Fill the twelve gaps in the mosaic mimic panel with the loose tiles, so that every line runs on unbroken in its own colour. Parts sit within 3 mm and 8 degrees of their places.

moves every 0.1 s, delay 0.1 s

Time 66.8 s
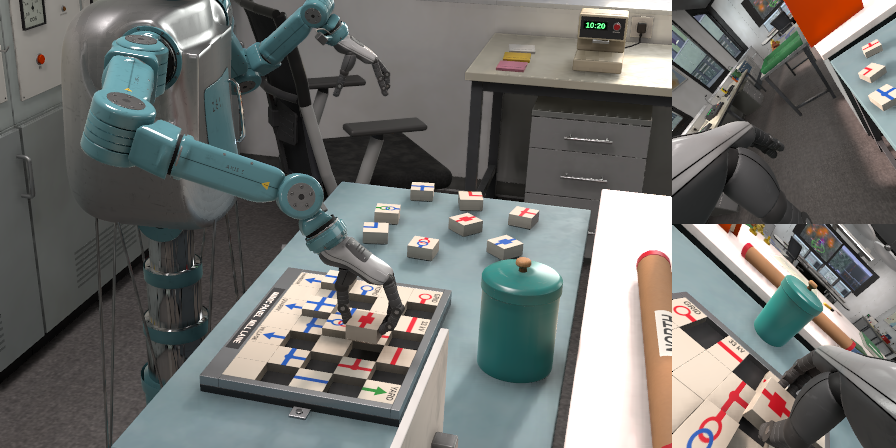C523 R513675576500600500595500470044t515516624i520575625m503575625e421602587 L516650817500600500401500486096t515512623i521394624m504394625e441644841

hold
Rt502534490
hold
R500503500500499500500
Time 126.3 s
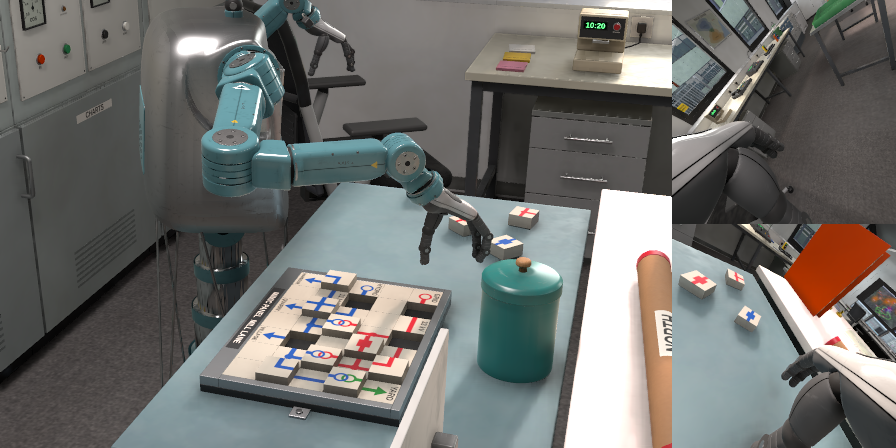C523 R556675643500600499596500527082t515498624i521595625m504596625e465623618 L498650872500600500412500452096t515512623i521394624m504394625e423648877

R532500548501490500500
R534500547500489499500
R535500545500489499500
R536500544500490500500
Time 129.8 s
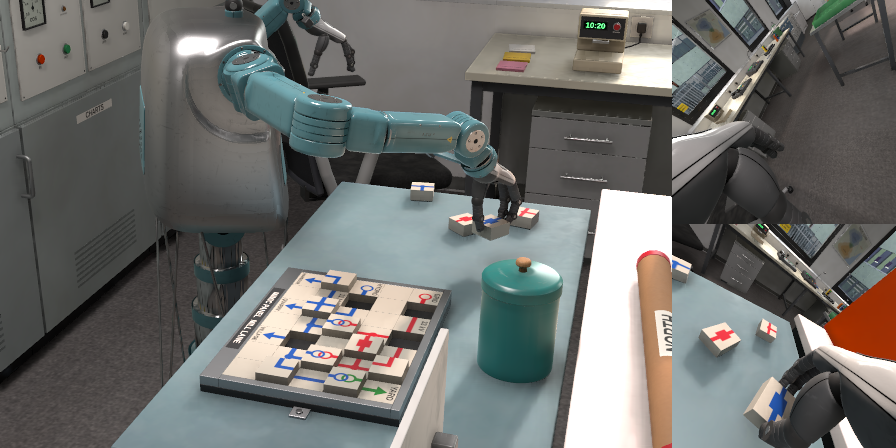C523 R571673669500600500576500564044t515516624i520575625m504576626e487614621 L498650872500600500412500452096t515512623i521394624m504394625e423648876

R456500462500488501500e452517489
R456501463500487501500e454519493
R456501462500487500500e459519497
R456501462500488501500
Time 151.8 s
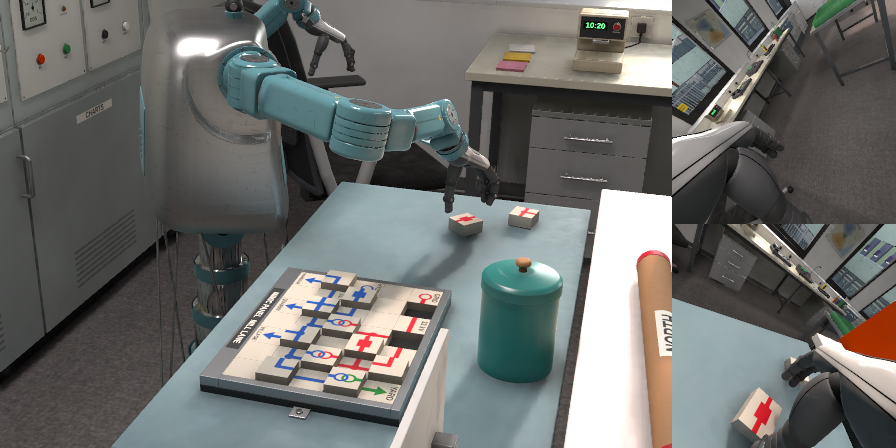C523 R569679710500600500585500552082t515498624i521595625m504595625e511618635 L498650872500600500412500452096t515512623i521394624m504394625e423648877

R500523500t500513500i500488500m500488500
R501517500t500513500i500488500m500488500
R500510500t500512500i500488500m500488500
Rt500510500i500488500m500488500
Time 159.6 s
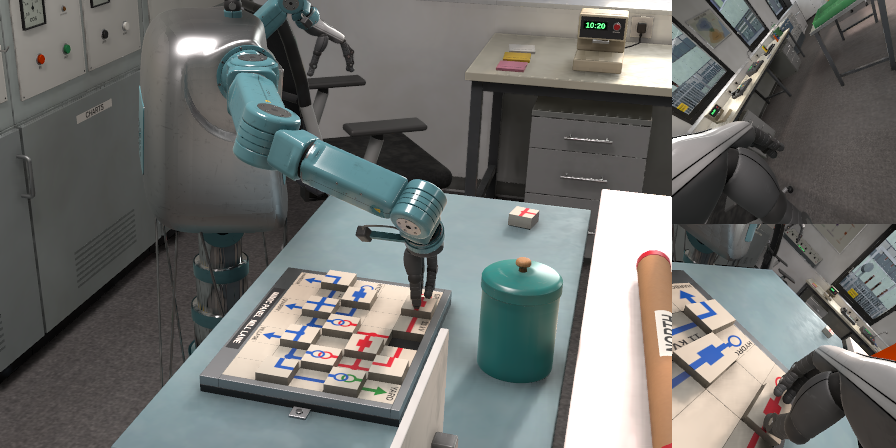C523 R536681610500600499530501595023t515526624i521564625m504565625e474615618 L497650872500600500412500452096t515512623i521394624m504394625e423648877

R500503499t500489500i499519500m500514500
R501495501t501480500i499528500m500521500
R503488505t501472499i500531498m500522499
R508484515t500478499i501517499m500519499
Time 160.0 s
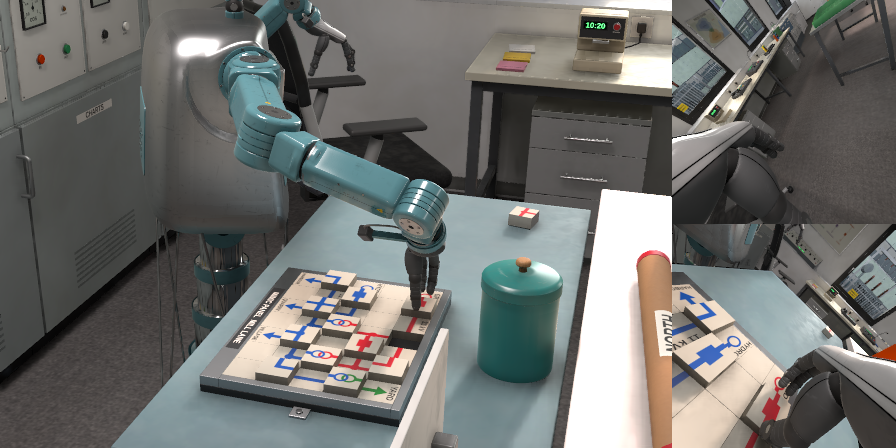C523 R537679611500600500529500596063t515509624i520590625m504586625e473615618 L498650872500600500412500452096t515512623i521394624m504394625e423648877

R516486527500501499500t500488500i501506500m500510500e498501499
R523492538500502500500t499497501e502502500
R527497546501503500500i500498501m500500501
R530498550501503500500
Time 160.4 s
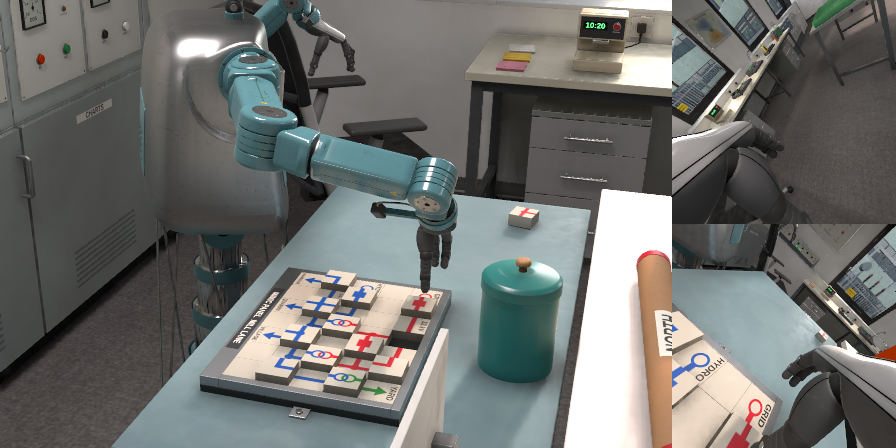C523 R545675626500600500532500595083t515498625i521596625m504596625e474616618 L498650872500600500412500452096t515512623i521394624m504394625e424648877

R530499550500503500500
R530500550500503500500
R530501550501503499500
R529500550501503499500
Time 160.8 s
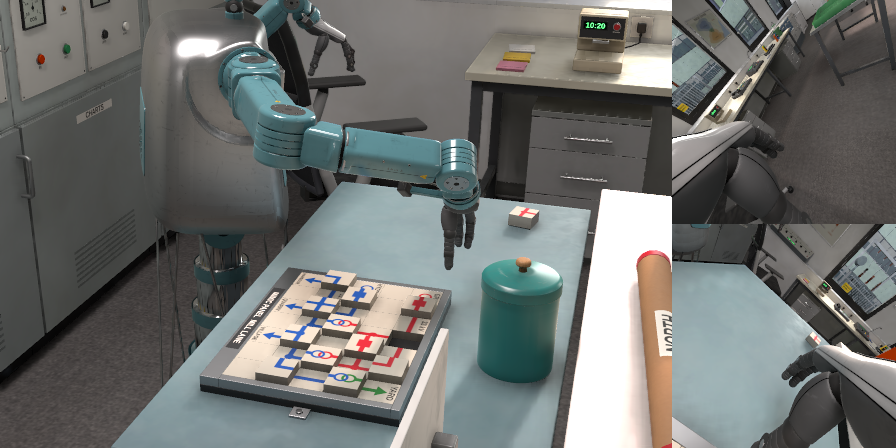C523 R558675647500600500536500593082t515498625i521596625m504595625e483615620 L498650872500600500412500452096t515512623i521394624m504394625e423648877

R529500550
R530500550500502500500e533497512
R530500550500503500500e535495515
R530500549500503499500
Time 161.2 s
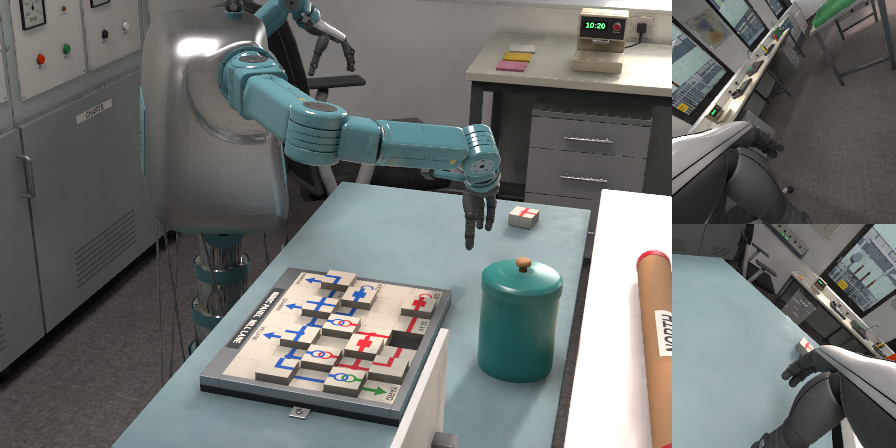C523 R570675668499600500539500592082t515498625i521596625m504595625e496614626 L498650872500600500412500452096t515512623i521394624m504394625e423648877

R529501549500503499500
R530500550500503500500
R530499550500503500500
R530500550501503499500e535497530
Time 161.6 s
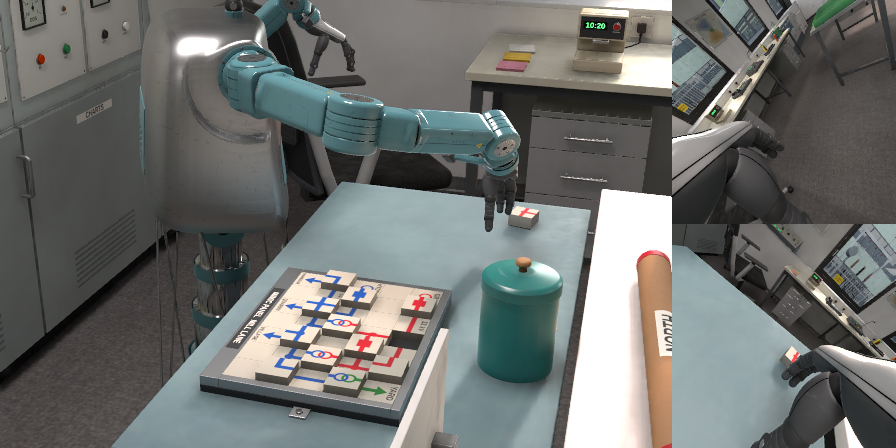C523 R582675689499600500543501590082t515498625i521596625m504595625e512614636 L498650872500600500412500452096t515512623i521394624m504394625e423648877

R530500549501503499500
R530500549500503499500
R529501549500502500500
R526505545500502500500
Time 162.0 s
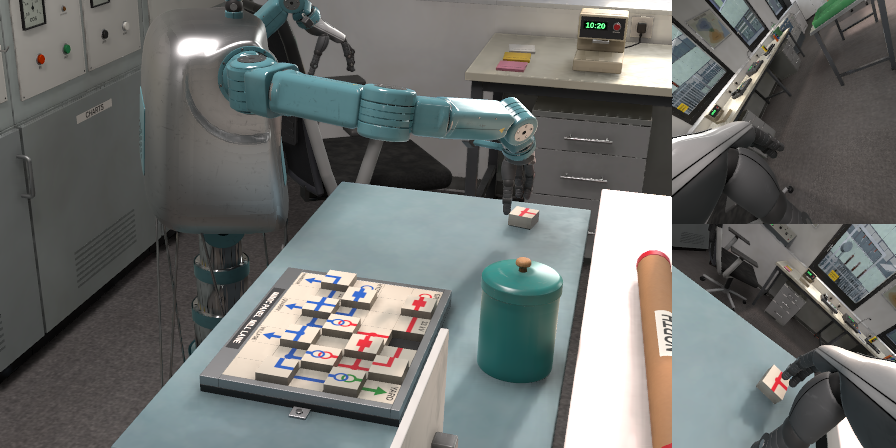C523 R594675710499600500547500588082t515498625i521596625m504595625e526614652 L498650872500600500412500452096t515512623i521394624m504394625e423648877

R521510536500502499500
R514511523
hold
hold
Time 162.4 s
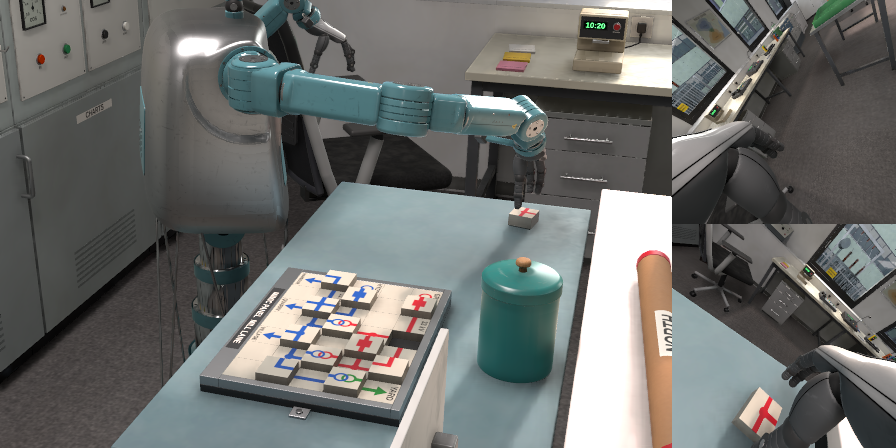C523 R601679721500600500548500588082t515498625i521596625m504595625e531616663 L498650872500600500412500452096t515512623i521394624m504394625e423648877

hold
R500500500
R500502500t500501500i500496500m500497500
R500512500500501500500t500506500i500491500m500492500
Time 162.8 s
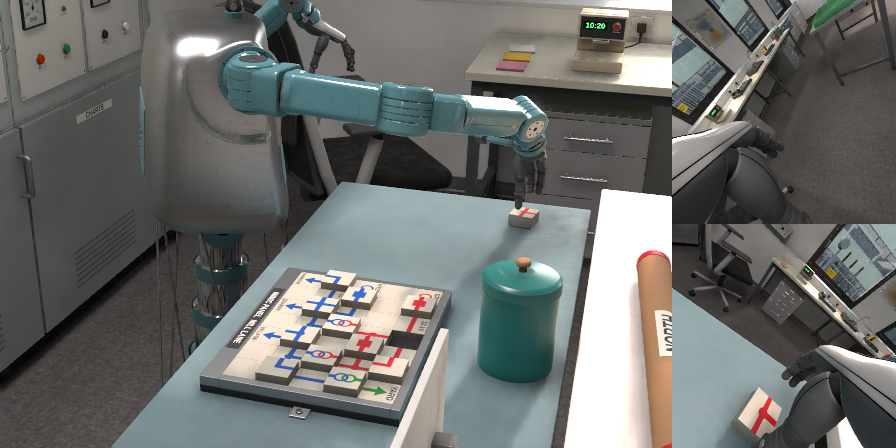C523 R600679721500600500548500588082t515498625i521595625m504595625e531616662 L498650872500600500412500452096t515512623i521394624m504394625e423648877

R500522500t500510500i500487500m500488500e501507504
R500523500t500509499i500487500m500488500
R500517500t500509499i500487500m500488500
R500510500t500509500i500488500m500488500
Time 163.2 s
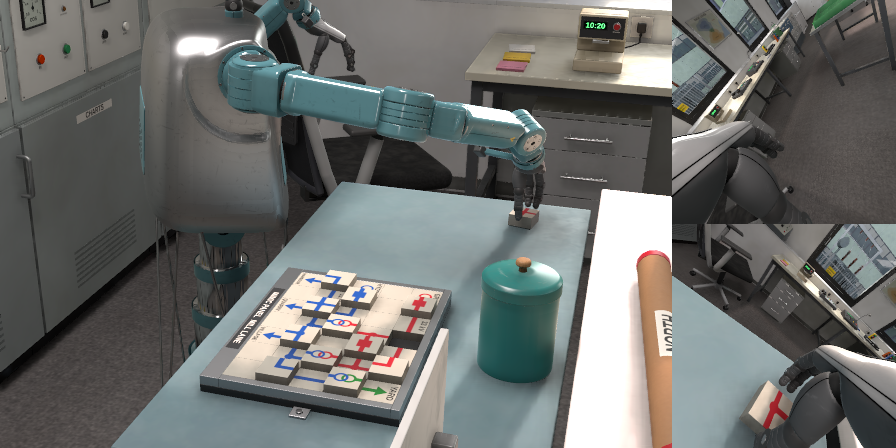C523 R600687721500600500549500587056t515509624i521579625m504581625e532620664 L498650872500600500412500452096t515512623i521394624m504394625e423648877

Rt500511500i500489500m500488500
Rt500511500i500495500m500495500
R500498500t501505499m500499499
R500489500t502518497i500489497m500495497
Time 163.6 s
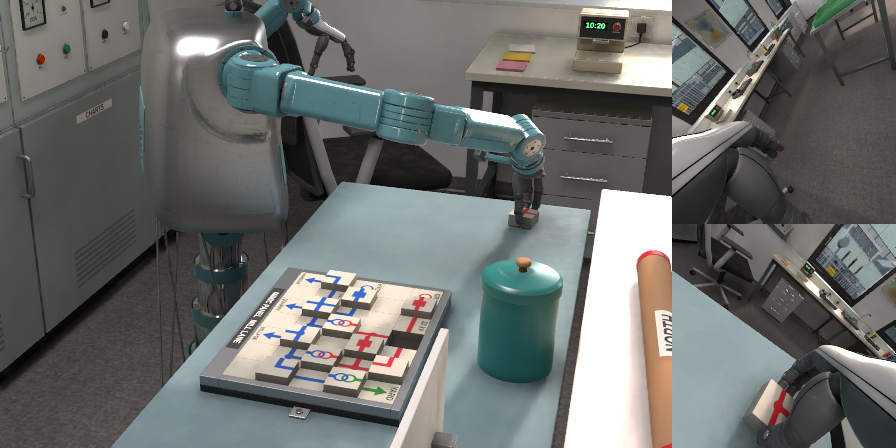C523 R600688721500600500549500587046t515513625i521574626m504575626e532620664 L498650872500600500412500452096t515512623i521394624m504394625e423648876

R499478498500501500500t503530493i499481494m500490496
R495469492500505500500t503534492i499478494m500489497
R491467484500509500500t503535491i499477494m500487497
R488475476500514501500t502535491
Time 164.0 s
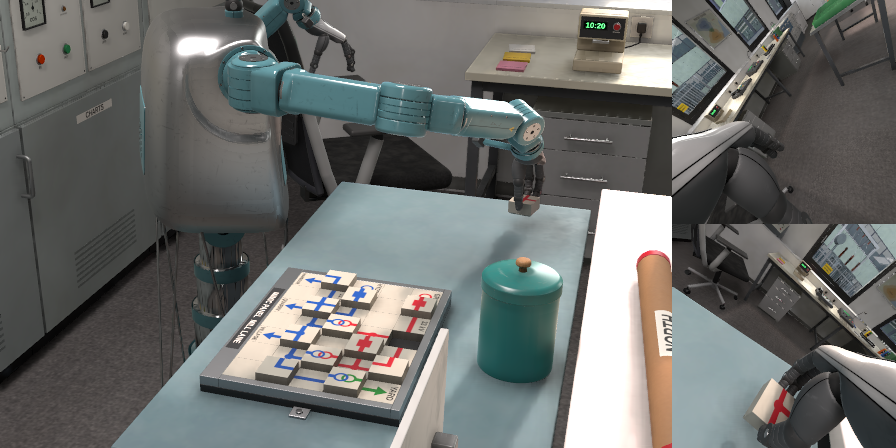C523 R599677717501600500555500584044t515514624i520573625m504573625e529613658 L498650872500600500412500452096t515512623i521394624m504394625e423648877

R486487473500517501500e481480471
R490496482500512500500i500477493
R495499493
hold
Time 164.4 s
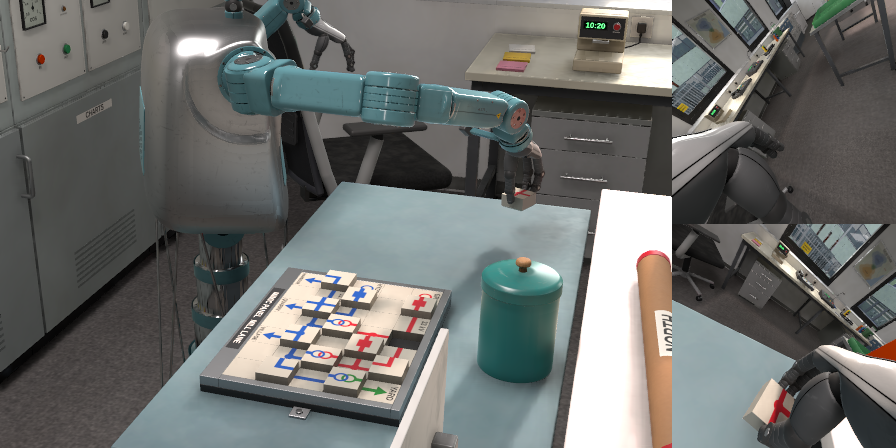C523 R595673710500600500568500574044t515514624i521573625m504573625e524608649 L498650872500600500412500452096t515512623i521394624m504394625e423648877

hold
R500500501
R496500494500504501500
R490500481500512501500
R485500471500518500500
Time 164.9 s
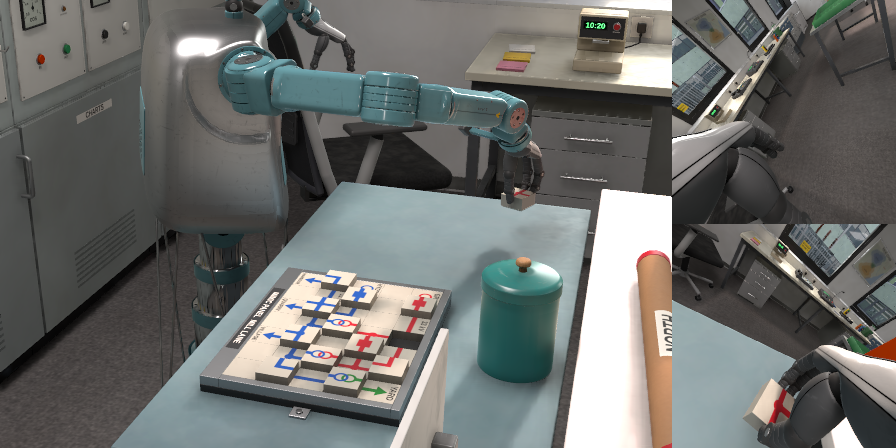C523 R594673708499600500571501571044t515514624i521573625m504573625e521607647 L498650872500600500412500452096t515512623i521394624m504394625e423648877

R482499468500519499500
R482500469500519500500
R483500469500520501500
R483500469500520500500
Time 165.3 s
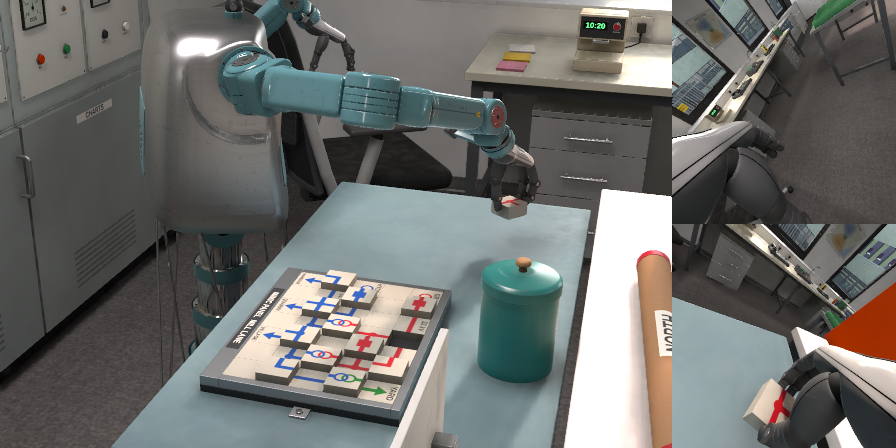C523 R587673695500600500587500549044t515514624i521573625m504573625e511606636 L498650872500600500412500452096t515512623i521394624m504394625e423648877

R483500468500520500500
R483500468500520500500
R483500468500520501500
R483500469500520501500
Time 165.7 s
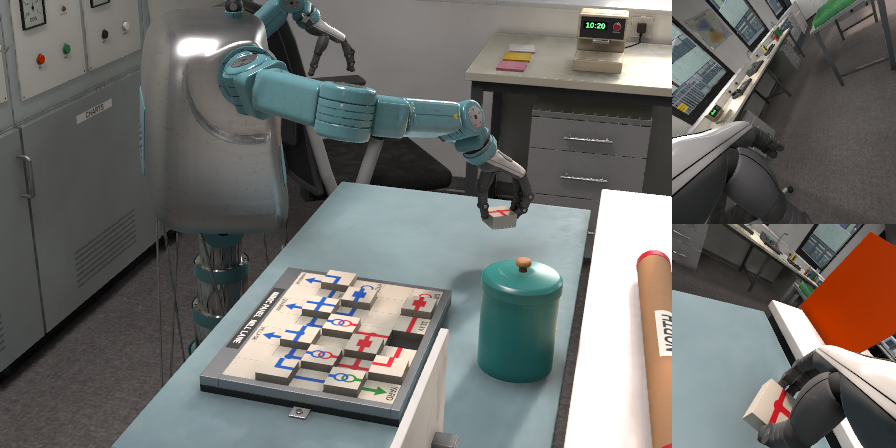C523 R580673681500600500598500522044t515514624i521573625m504573625e501610628 L498650872500600500412500452096t515512623i521394624m504394625e423648877

R483500469500520500500
R482500469500519500500
R482500468500519500500
R483500468499520500500
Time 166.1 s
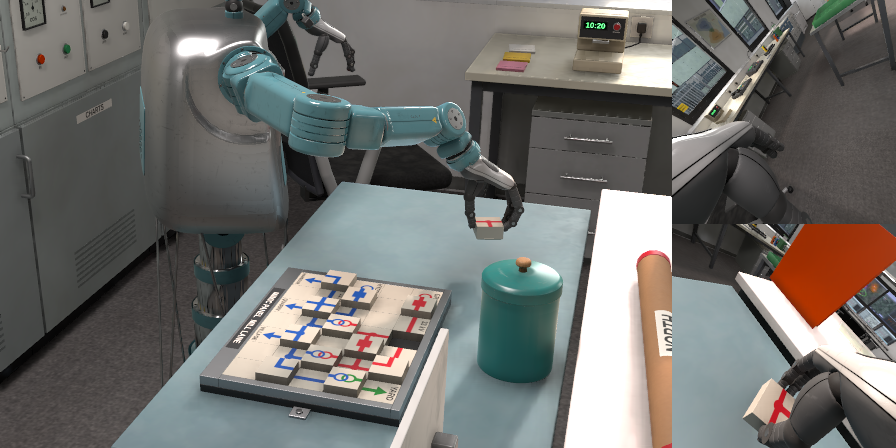C523 R572673668500600501600500493044t515514624i521573625m504573625e490613623 L498650872500600500412500452096t515512623i521394624m504394625e423648877

R483500468499520501500
R483500469500519501500
R483500469500519500500
R483500468500520500500
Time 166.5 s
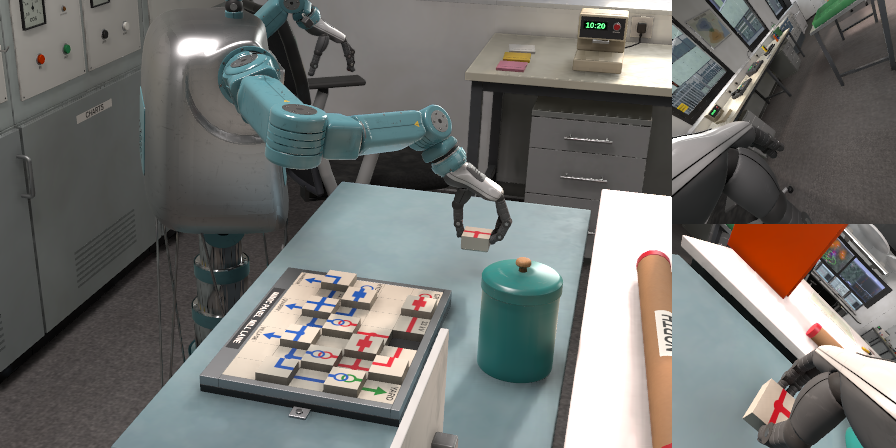C523 R565673655500600501594500465044t515514624i521573625m504573625e481617620 L498650872500600500412500452096t515512623i521394624m504394625e423648877

R483500469500520501500
R483500469499519501500e483509498
R483500469499519500500e483511498
R483500469500520500500
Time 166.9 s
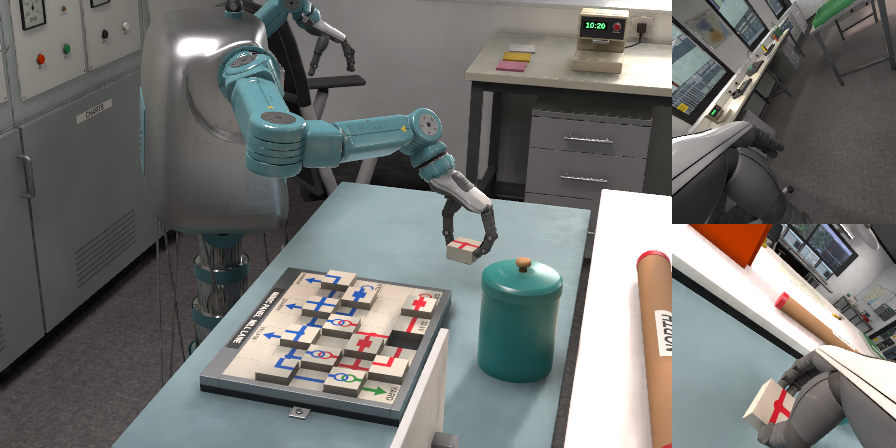C523 R558673641500600500580500440044t515514624i521573625m504573625e474620619 L498650872500600500412500452096t515512623i521394624m504394625e423648877

R482501468500520500500
R483500468500520500500
R483500468499519500500
R483500469499519501500
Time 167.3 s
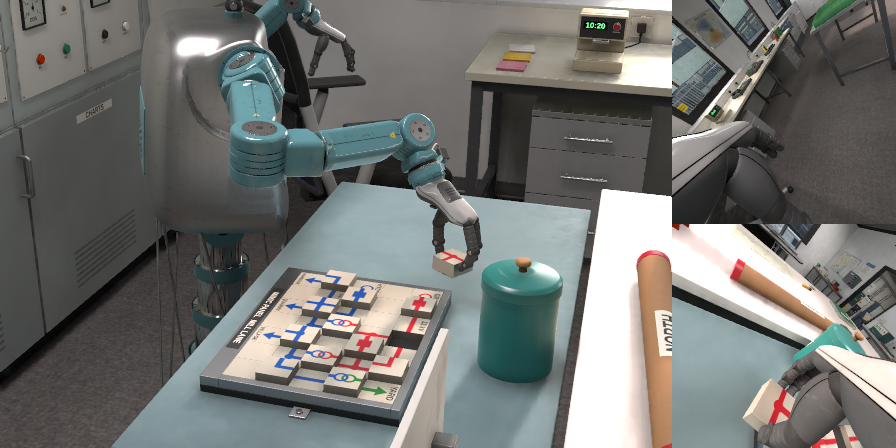C523 R551673628500600501560500420044t515514624i521573625m504573625e468623618 L498650872500600500412500452096t515512623i521394624m504394625e423648877

R482500469500520501500
R483500469500520500500e492508501
R483500468500520500500e493507501
R483500468500519500500
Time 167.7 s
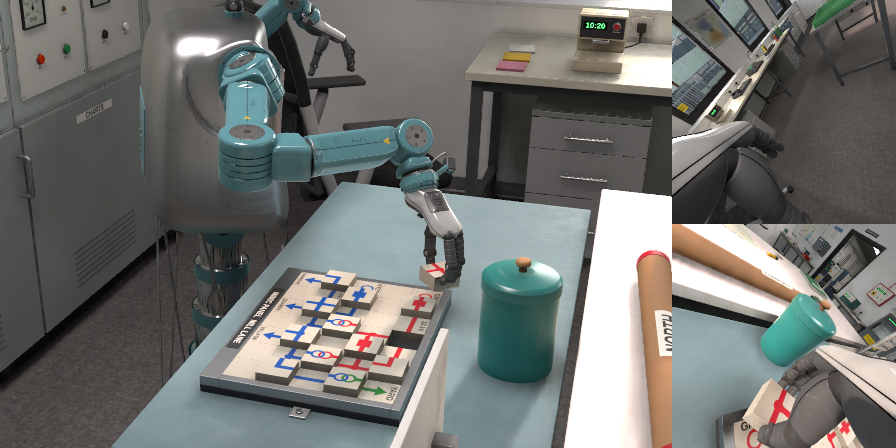C523 R544673615500600501534500406044t515514624i521573625m504573625e464625618 L498650872500600500412500452096t515512623i521394624m504394625e423648877

R483500469499519500500
R483500469499520501500
R482500469500520501500
R483501468500519500500
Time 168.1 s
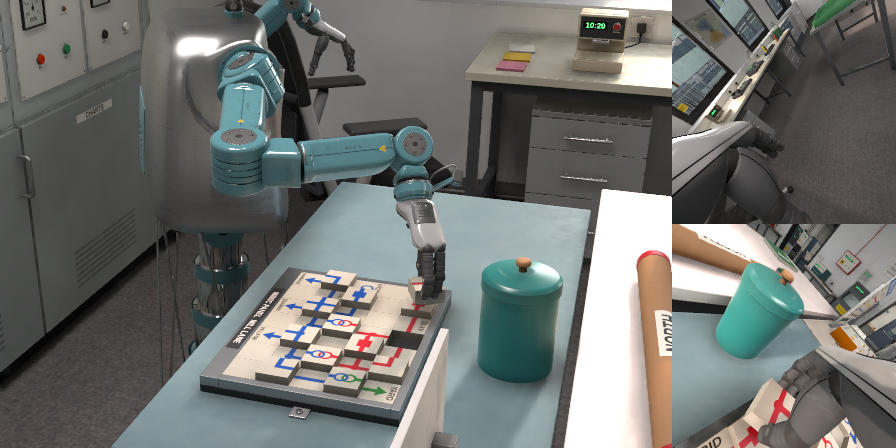C523 R537673601500600500506500400044t515514624i521573625m504573625e462625618 L498650872500600500412500452096t515512623i521394624m504394625e423648877

R483501468499519500500
R484503470499519500500e502502500
R485507473500518500500e501505501
R489508480500513500500e501504501
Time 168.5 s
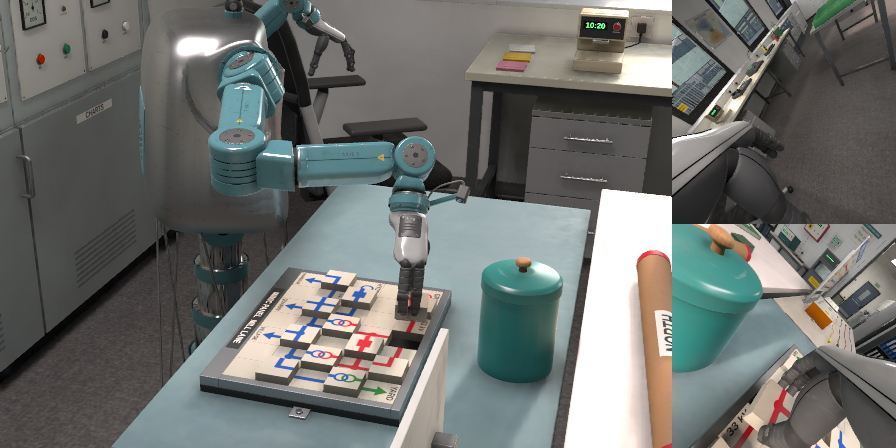C523 R530674588500600500479500402044t515514624i521573625m504573625e462626618 L498650872500600500412500452096t515512623i521394624m504394625e423648877

R494504490e501499500
hold
hold
hold
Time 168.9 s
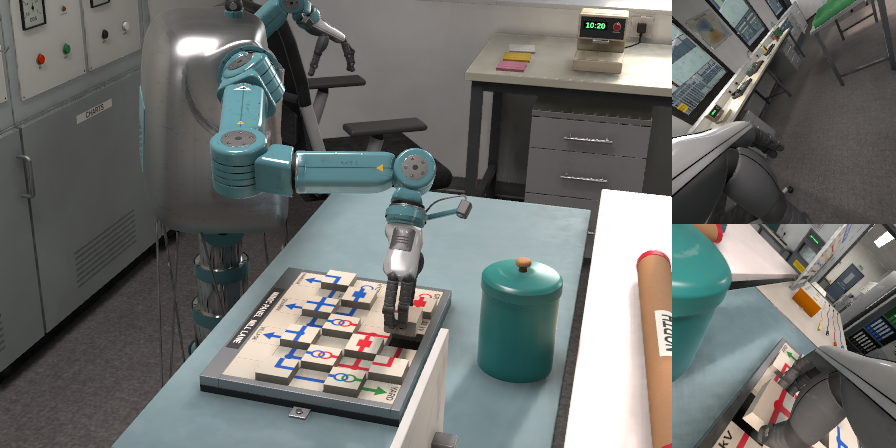C523 R528676584500600500471500404044t515514624i521573625m504573625e462626618 L498650872500600500412500452096t515512623i521394624m504394625e423648877

R501507499499500500500
R501513497498500499500
R501514498
R500513499
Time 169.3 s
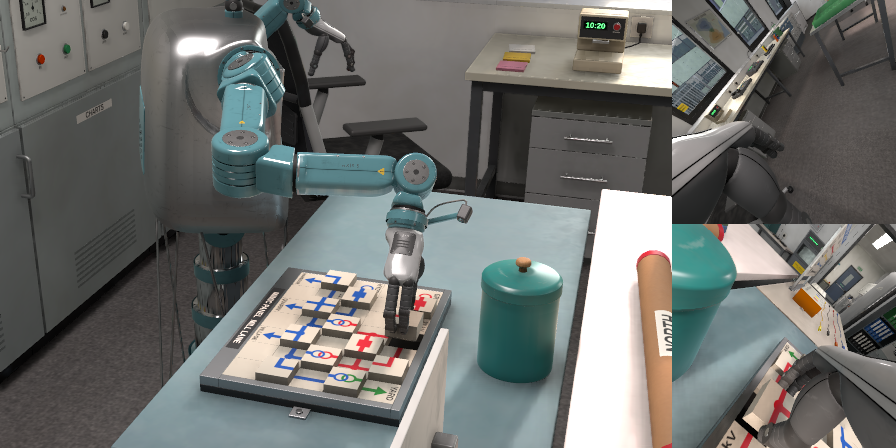C523 R528679583501600499471499404044t515514624i521573625m504573625e463626618 L498650872500600500412500452096t515512623i521394624m504394625e423648877

R500512500
R500511500
R500508500
hold
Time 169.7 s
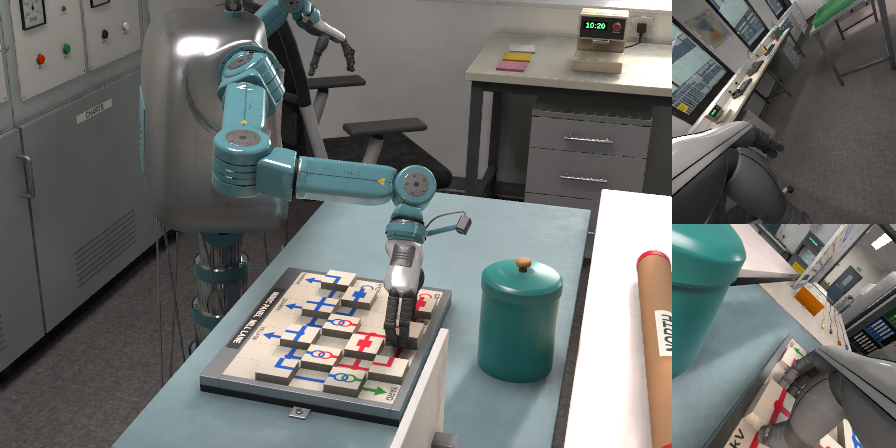C523 R528683584501600498471499404044t515514624i521572625m504573625e463626618 L498650872500600500412500452096t515512623i521394624m504394625e423648877

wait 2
Rt501527495i499483496m501491498
R500501499t500509499i500494499m500497499
R500500499t500499500i500501500m500501500
R500498500t500499500i500501500
R500488501501500500500t500499500i500502500m500502500
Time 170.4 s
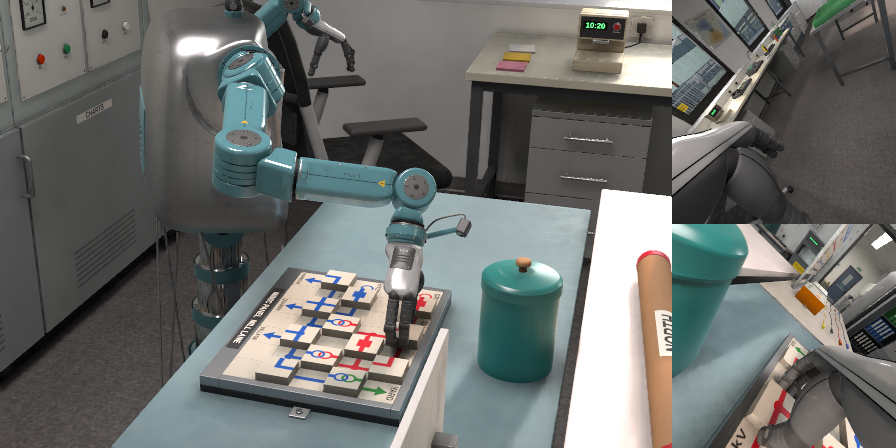C523 R528684583501600499471499404047t514511624i521573625m504574625e463626618 L498650872500600500412500452096t515512623i521394624m504394625e423648877

R500479502502500501500t500499500i500502500m500503500
R499483502t500497500i500506500m500506500
Rt501500500
Rt501502500m500503500
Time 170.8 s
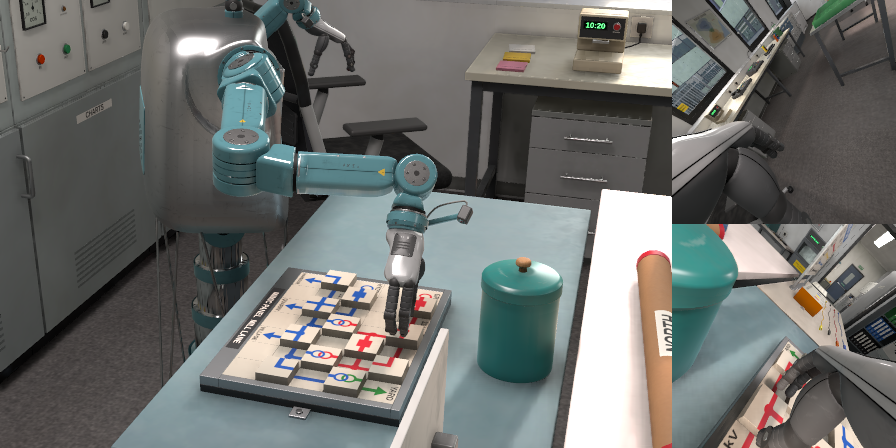C523 R528678584500600500471500404054t514509624i521578625m504579626e463625618 L498650872500600500412500452096t515512623i521394624m504394625e423648877

Rt501503500
Rt500503500
Rt500506500i500494500m500494500
R501502500t500511500i500489500m500488500
R501503500t500512500i500488500m500488500
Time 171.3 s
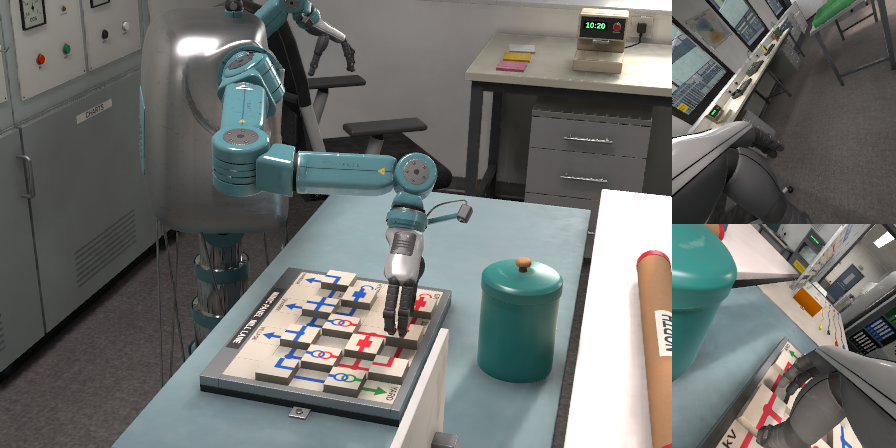C523 R528678584500600500471500404048t515514624i521577625m504577626e463625618 L498650872500600500412500452096t515512623i521394624m504394625e423648877

R500503500t500511500i500495500m500494500
R500502500t500503500i500495500m500495500
R500502500t500503500
R500505500t500502499m500498499
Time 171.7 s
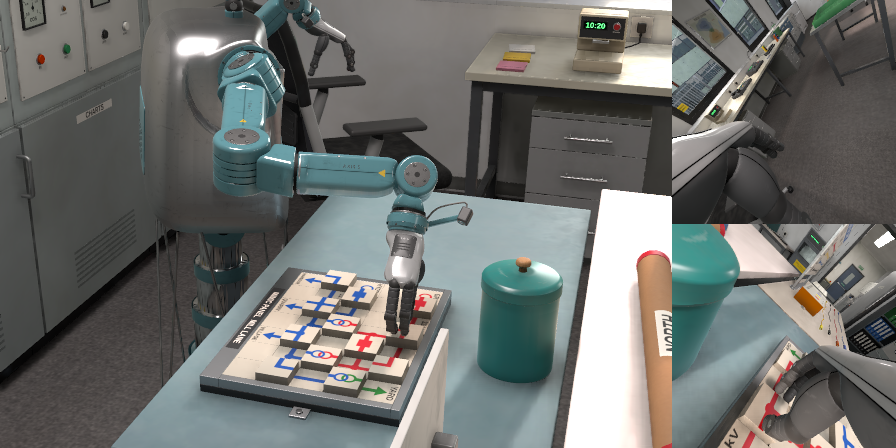C523 R528679584500600500471500404028t515525625i521568626m504567626e463625618 L498650872500600500412500452096t515512623i521394624m504394625e423648877

R500509500t501513497i500492498m500495498e499505501
R500512500t500501500i500499500m500499500e501505501
R500514500t500506499i500495499m500498500e502501500 L500500500
R499514500t501509498i500494499m500498500e501501500
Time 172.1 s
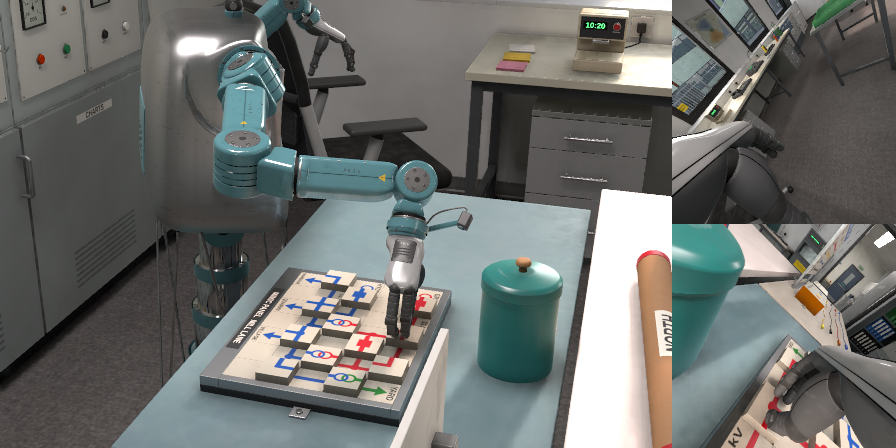C523 R528681584500600500471500404016t516532623i521562624m504564624e463626618 L498650872500600500412500452096t515512623i521394624m504394625e423648877

Rt500506499i500496499e500501500
R499514499t500504500i500498500m500499500
Rt500498501i500501501m500502501
Rt500496501i500503501
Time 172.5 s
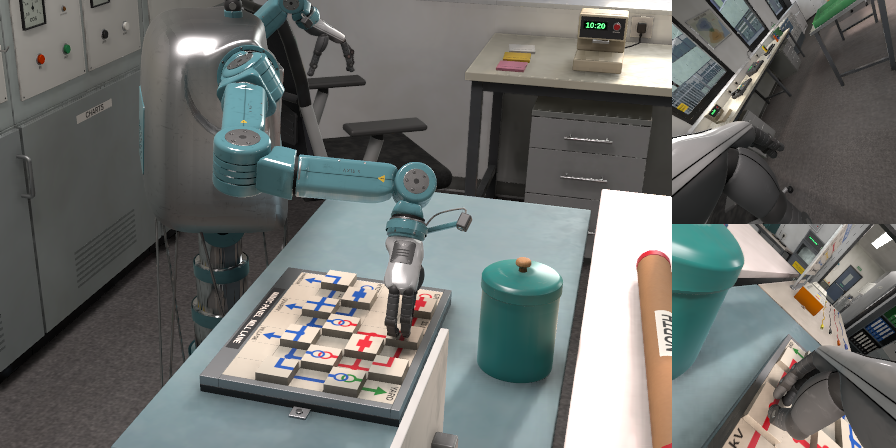C523 R528682584501600499471499404009t516537622i521560624m504562624e463626618 L497650872500600500412500452096t515512623i521394624m504394625e423648877

R499513500t500495501i500504501m500503501
R499506500t499487503i500511502m500510502
R499498500t499474504i501525503m500521503
R499491499t500467503i500528503m500526503
R499484500t500469500i500529500m500527500
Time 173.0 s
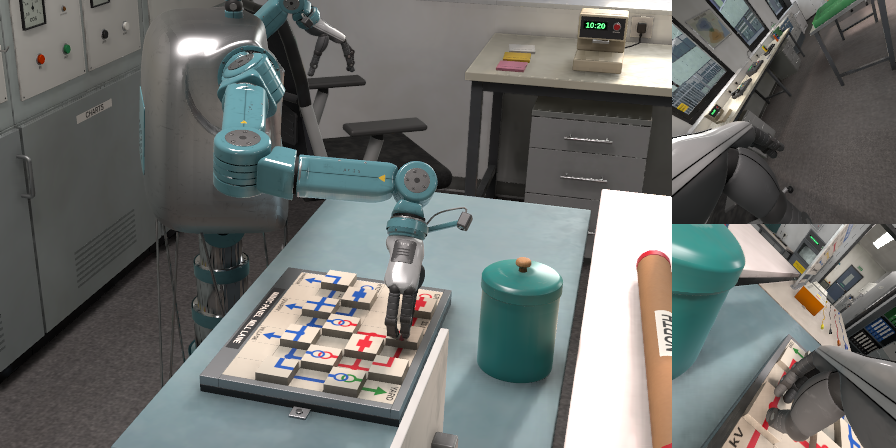C523 R528681584500600500471500404039t515521625i521575626m504575626e463626618 L498650872500600500412500452096t515512623i521394624m504394625e423648877

R500475502i500515499m500516499
R500468504t500492499
R501461508
R500457514
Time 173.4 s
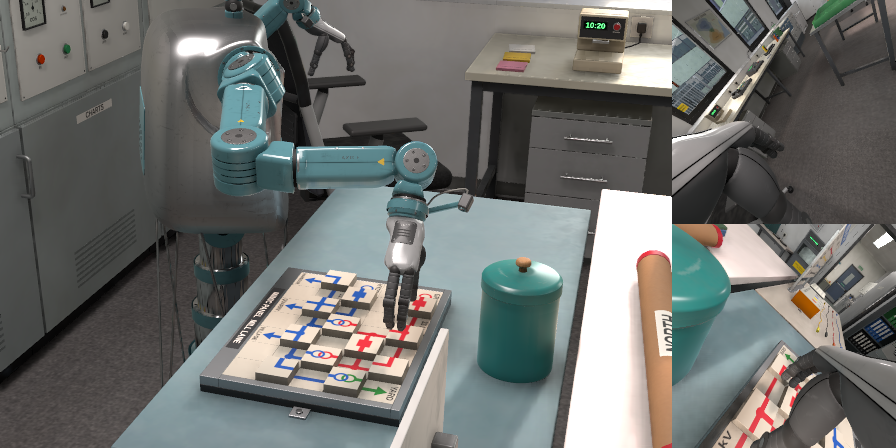C523 R528669585500600500471500404082t515498625i521595626m504596626e463625618 L498650872500600500412500452096t515512623i521394624m504394625e423648877

R500462525e502491499
R499472535e502483498
R499485538e500476498 Le499500500
R500496535e501477498 Le501501501
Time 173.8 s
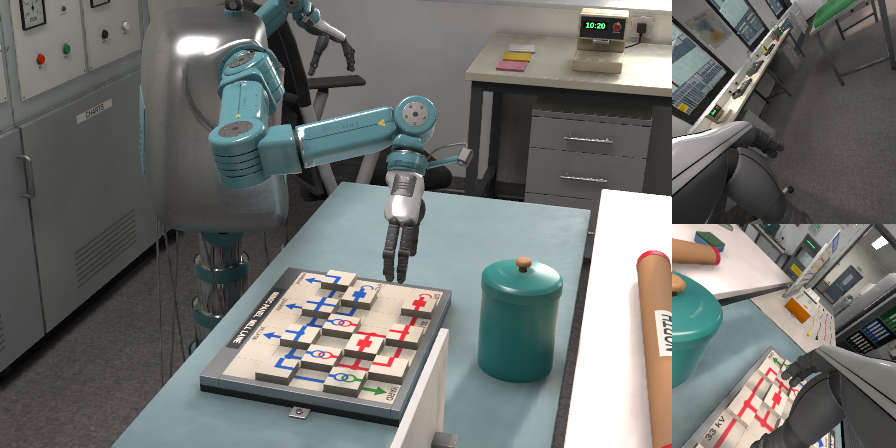C523 R528655596500600500471500404082t515498625i521596626m504596626e463618617 L498650872500600500412500452096t515512623i521394624m504394625e423648876

R500501523e503486500
hold
hold
hold
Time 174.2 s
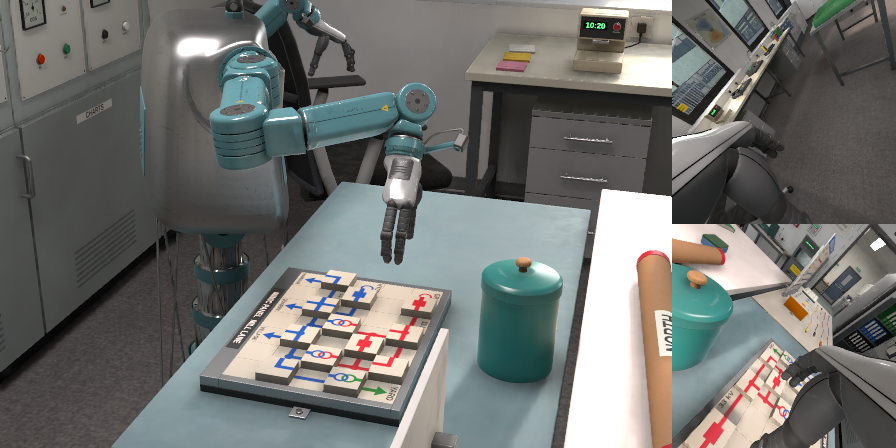C523 R528655604500600500471500404082t515498625i521596626m504596626e463615617 L498650872500600500412500452096t515512623i521394624m504394625e423648877

hold
hold
hold
hold
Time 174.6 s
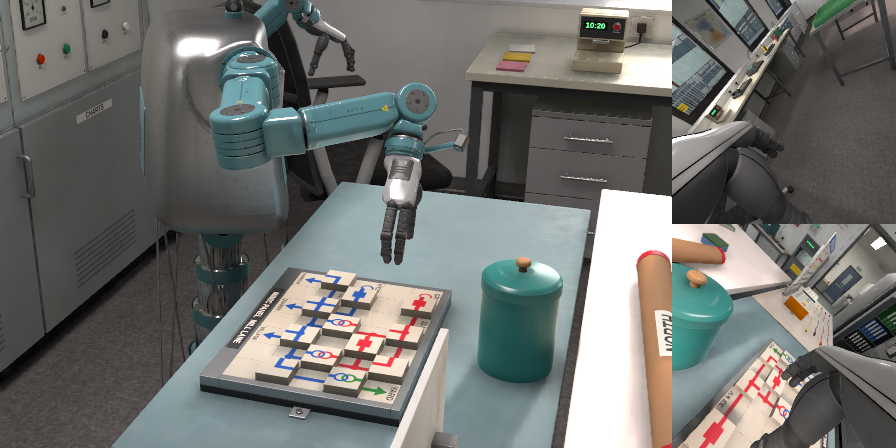C523 R528655604500600500471500404082t515498625i521596626m504596626e463615617 L498650872500600500412500452096t515512623i521394624m504394625e423648877

hold
hold
hold
hold
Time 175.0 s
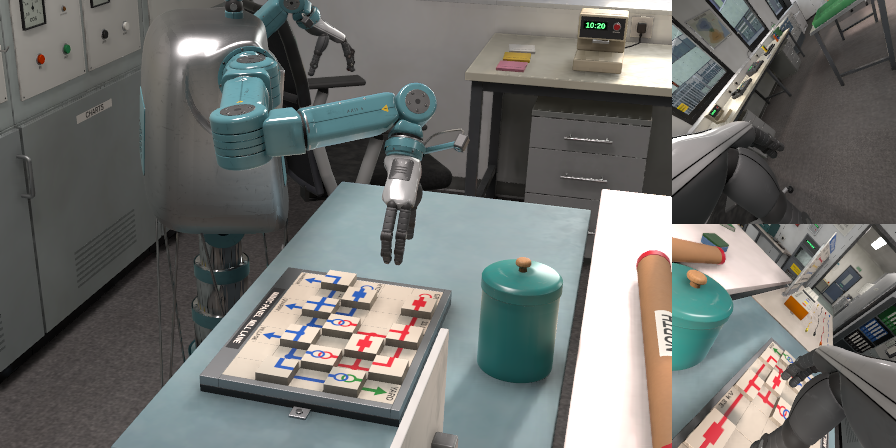C523 R528655604500600500471500404082t515498625i521596626m504596626e463615617 L498650872500600500412500452096t515512623i521394624m504394625e423648877

done
